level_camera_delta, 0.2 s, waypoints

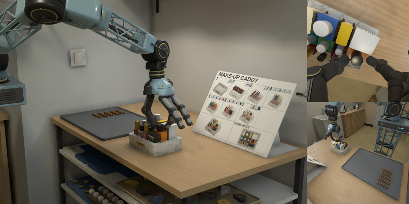R 23 430 1503, 6 100 -6, 81 -9 -58, 37, tips 0 -31 175, 30 111 167, 0 29 178, -30 114 165. Camera 544, 0 22 97, 100 1 0

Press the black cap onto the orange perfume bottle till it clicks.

R499481500500500500521t500487501i500510493m500512500r500509493
